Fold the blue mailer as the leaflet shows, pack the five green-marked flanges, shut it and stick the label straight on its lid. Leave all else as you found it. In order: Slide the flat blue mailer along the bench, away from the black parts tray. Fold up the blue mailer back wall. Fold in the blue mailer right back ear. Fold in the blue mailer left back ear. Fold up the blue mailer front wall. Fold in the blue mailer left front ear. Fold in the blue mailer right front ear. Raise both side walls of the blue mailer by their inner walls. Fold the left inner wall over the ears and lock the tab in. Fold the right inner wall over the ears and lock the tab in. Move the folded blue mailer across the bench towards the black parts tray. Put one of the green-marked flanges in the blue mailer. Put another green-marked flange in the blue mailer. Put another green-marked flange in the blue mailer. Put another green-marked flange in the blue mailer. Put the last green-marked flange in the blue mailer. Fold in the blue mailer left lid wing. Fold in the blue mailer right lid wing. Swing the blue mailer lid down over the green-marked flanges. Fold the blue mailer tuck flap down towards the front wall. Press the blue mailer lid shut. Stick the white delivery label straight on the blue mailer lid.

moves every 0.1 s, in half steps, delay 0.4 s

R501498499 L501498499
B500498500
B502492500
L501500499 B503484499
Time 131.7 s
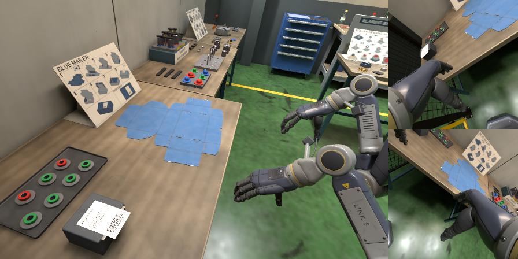C537 R605614407500600500404500527096t515488623i521606624m504606625r487607622l472604602e645623359 L555629346500600500596500473096t515512623i521394624m504394625r487393622l472396602e605619277

R503502503 B505477499
B506469499
B508462498
B509456498
B510451498
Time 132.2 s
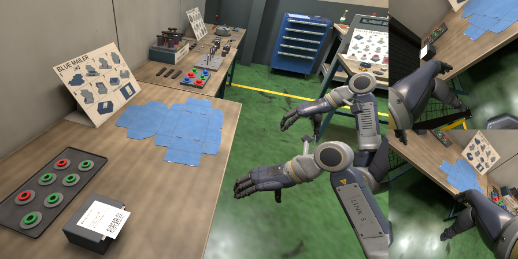C537 R605614411500600500404500527096t515488623i521606624m504606625r487607622l472604602e645623363 L555629350500600500596500473096t515512623i521394624m504394625r487393622l472396602e605619281

B511446498
B512442497
B513439497
B513437497
B513436497
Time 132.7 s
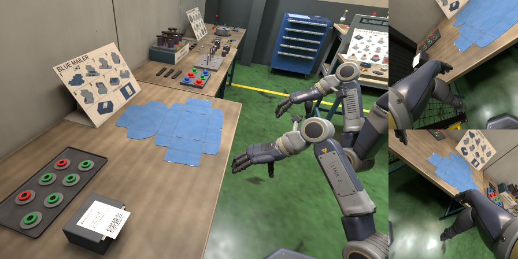C537 R608614436500600500404500527096t515488623i521606624m504606625r487607622l472604602e647623385 L557629375500600500596500472096t515512623i521394624m504394625r487393622l472396602e607619303

B513436497
B513437498
B513438498
B512440497
B511444497
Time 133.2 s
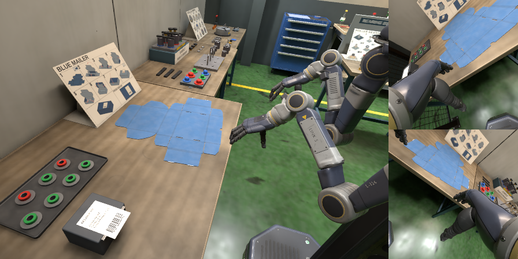C537 R612615471500600499404500528096t515488623i521606624m504606625r487607622l472604602e650623419 L560629412500600500596500471096t515512623i521394624m504394625r487393622l472396602e609619338

B510449498
B510454498
B509460498
B507466498
B505473499
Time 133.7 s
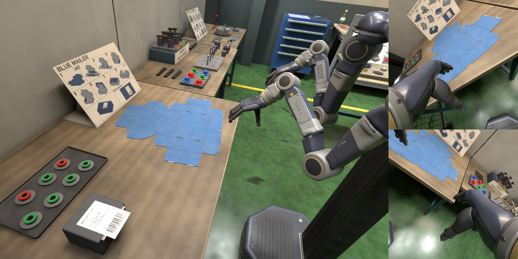C537 R616615506500600499404500529096t515488623i521606624m504606625r487607622l472604602e654623453 L564629446500600500595500470096t515512623i521394624m504394625r487393622l472396602e612619372

B504481499
B503488500
hold
hold
hold
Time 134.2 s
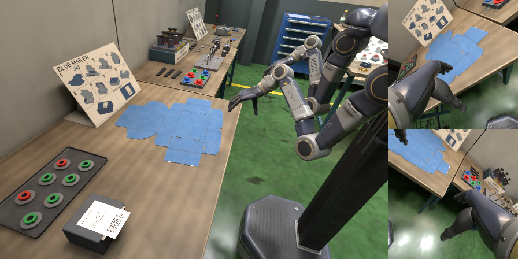C537 R619615525500600499405500530096t515488623i521606624m504606625r487607622l472604602e657623474 L566629466500600500595500470096t515512623i521394624m504394625r487393622l472396602e614619394

hold
hold
R501500501
hold
hold
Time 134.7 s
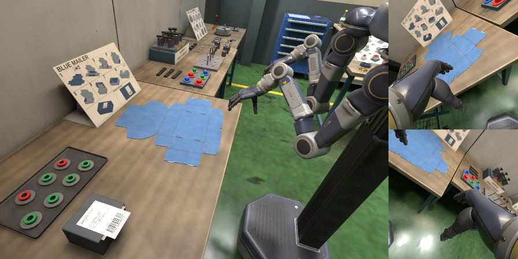C537 R619614526500600500405500530096t515488623i521606624m504606625r487607622l472604602e657623478 L566629467500600500595500470096t515512623i521394624m504394625r487393622l472396602e614619397

hold
Lt507496501i500497499m500499500
Lt537474501i501491496m500491499r500496499
Lt558443487i503475486m500478495r499487495l497496497
Lt550418467i505470479m500461483r497472485l494491493
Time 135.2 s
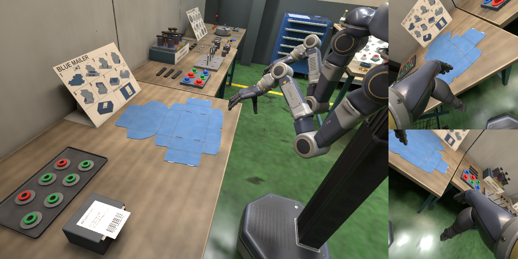C537 R619614527500600499405500530096t515488623i521606624m504606625r487607622l472604602e657623478 L566629468500600500595500470096t515512623i521394624m504394625r487393622l472396602e614619397

Lt510413453i505473478m500465479r496470480l490484486
Lt485439464i503484485r496479484l491484485
Li501492491m500491491r498490490l494489489
Li500496495r499495495l497495494
Lt492496499i500498497l498497496
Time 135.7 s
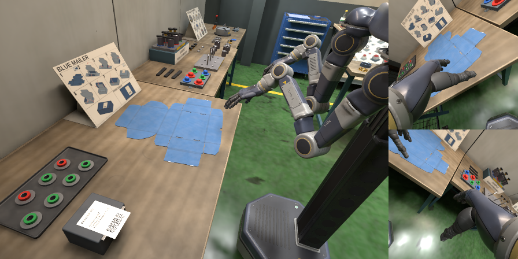C537 R619614527500600500405500530096t515488623i521606624m504606625r487607622l472604602e657623478 L566629468500600500595500470054t579429594i526366607m504355611r485366608l467389598e614619397

Rt507504501i500503499m500501500 Ll499497497
Rt537527501i501509496m500509499r500504499
Rt558557487i503525486m500522495r499513495l497504497 Lt499499499
Rt550581467i505530479m500539482r496528485l494509493
Rt510587453i505527478m500535479r496531480l490516486 Ll500501501
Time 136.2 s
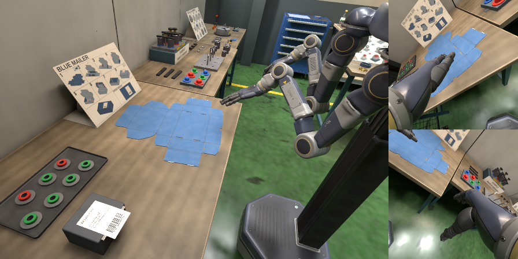C537 R619614527500600500405500530096t516489623i521606624m504606625r487607622l472604602e657623478 L566629468500600500595500470031t556397576i527357597m504346602r482355597l460378586e614619397

Rt485561464i503516485l491516485 Ll500501501
Ri501508491m501509492r498511489l494511489
Rt487510495i500504495l497505494
Rt492504499i500502497l498503496
Rl499503496
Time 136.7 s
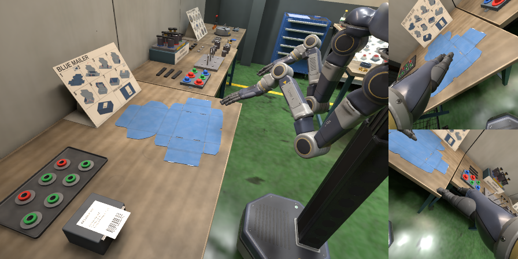C537 R619614527500600499405500530044t576584585i526637605m504648607r484638605l465615595e657623478 L566629468500600500595500470030t556396575i527356597m504346602r482355597l460377585e614619397

Rm500500499l499502497 L497496500
Rt499501499l500502497 L490494504501502499500
Rm500500499l500501499 L481490506503504497500e479494506
Rt500501499l500502498 L473486506504506496500e467490506
L464482506503506494500e463488507
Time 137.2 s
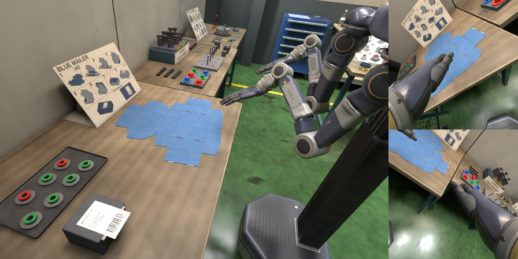C537 R619614527500600500405500530031t556603576i527643597m505654602r482645597l460622586e657623478 L566629468500600500595500470030t555396575i527356597m504346602r482355597l460377585e614619397

Rl500502498 L456478505503508494500e456484505
Rm500500501 L446474501503508497500e446482501
Rt501500500 L438472492503508497500e441480495
L430470483503508497500e437476488
L422468474503508497500e430470477
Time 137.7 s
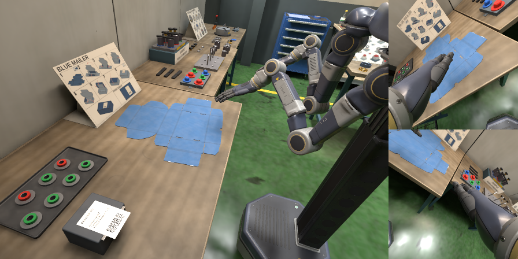C537 R619614527500600500405500530030t556604574i527644597m505653601r482645597l460623585e657623478 L559625470504600502594497465030t555396575i527356597m504346602r482355597l460377585e608617399

Rt499500500 L417468460501508499500e429466467
Rt498501500 L414468446500508500500e430464456
L415468434499506499500e431462446
Rt500501500 L415472423496504498500e437458438
Rt500500499 L420476410494502497500e446456430
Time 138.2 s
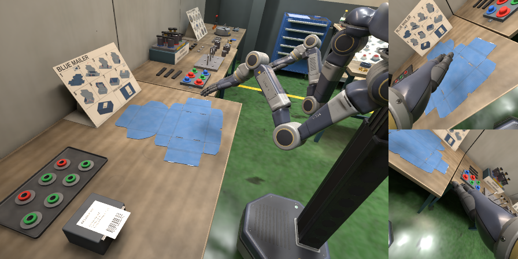C537 R619614527500600499405500530030t557603574i527644597m505653602r482645597l460624585e657623478 L540618467507600503591495458030t555396575i527356597m504346602r483355597l460377585e591610397

Rt501500500 L426478402494500497500e455456425
Rt499500500 L435480397494500497500e464458422
L443482394494498497500e472458422
L453486396496496496500e482460427
L463488404496496496500e490462433
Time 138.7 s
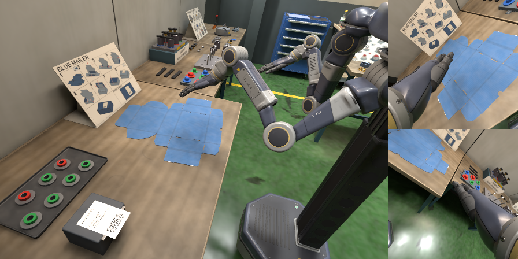C537 R619614527500600500405500530030t557603574i527644597m505653602r482645597l460624585e657623478 L516610446509600499588491454030t555396575i527356597m504346602r482355597l460377585e573599381

L472490411496496496500e494466440
L479490424496496496500e498472450
Rt501500500 L485492440497496497500e500478462
Rt501500500 L492494456499496499500e501484472
Rt499500500 L497496473499498499500e501490486
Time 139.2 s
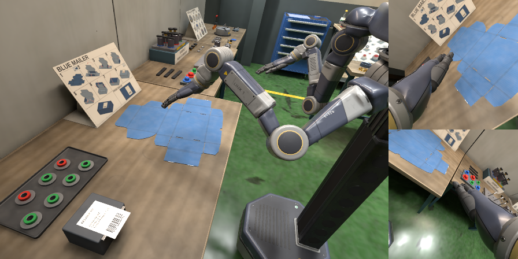C537 R619614527500600500405500530030t556604574i527644597m505653602r482645597l460624585e657623478 L503607418513599495589486457030t555396575i527356597m504346602r482355597l460377585e567588360

Rt499500500 Le499494496
hold
hold
hold
hold
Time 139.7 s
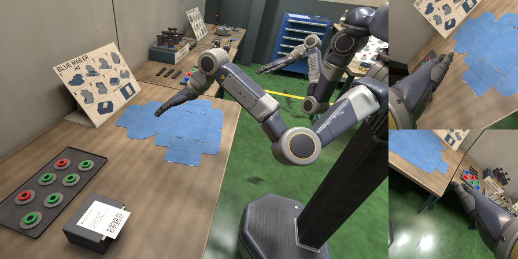C537 R619614526500600500405500530030t555604574i527644597m505653602r482645597l460624585e657623478 L500605405516598493590483459030t555396575i527356597m504346602r483355597l460377585e567583350

hold
L504498499
hold
L503498500
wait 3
R499500501
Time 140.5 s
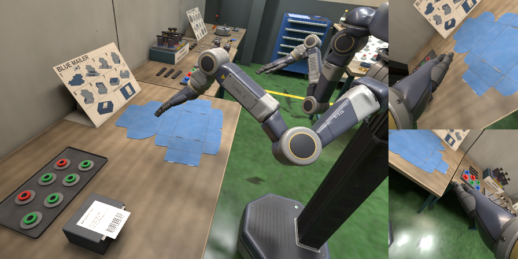C537 R619614527500600500405500530030t556604574i527644597m505653602r482645597l460624585e657623478 L500605406516598493590483459030t555396575i527356597m504346602r483355597l460377585e567583350

R487498504500496503500
R471498507497492506500
R453496511497490508500
R436494513497486511500
R420492511494482511500e474494540
R406488508492478512500e468492548
R395484504494476511500e463488551
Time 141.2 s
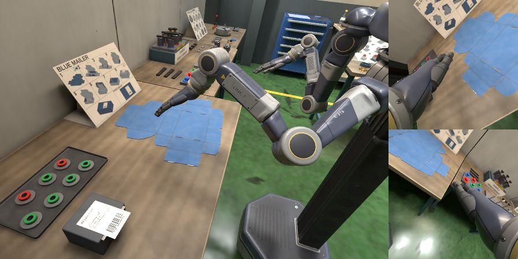C537 R614614528497600498404498526030t556604574i527644597m505653602r482645597l460624585e655623479 L500605405516598493590483459030t555396575i527356597m504346602r483355597l460377585e567583350

R383482497494474511500e457482553
R376480489494474508500e454476556
R373480481496474504500e451470559
R375480474496474501500e448462559
R381482468497476497500e445456559
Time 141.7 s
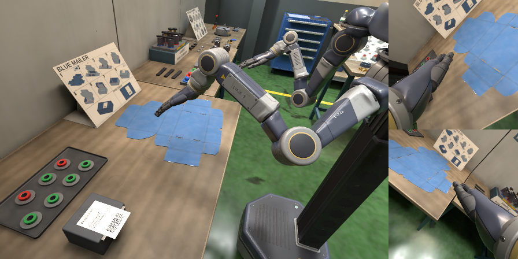C537 R588611529489599491401490507030t556604574i527644597m505653602r482645597l460624585e647621491 L500605406516598493590483459030t555396575i527356597m504346602r482355597l460377585e567583350

R388486467499480493500e445450556
R398492469502484490500e447444552
R409496475506490489500e451440548
R420500484508494488500e453438543
R431502496508498488500e456436538
